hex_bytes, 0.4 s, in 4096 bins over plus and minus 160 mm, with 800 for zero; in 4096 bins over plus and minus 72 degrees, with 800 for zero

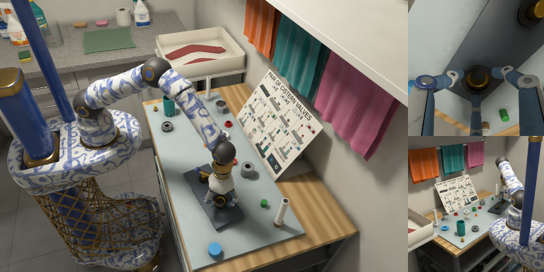R 61 905 601, -1 100 -1, 83 1 56, 53, tips 0 -31 147, 32 19 146, -30 18 147. Base. Camera 1815, 0 70 72, 100 0 0

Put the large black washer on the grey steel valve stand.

8037FF83D800800800BAE800800800800800800800800800800800800
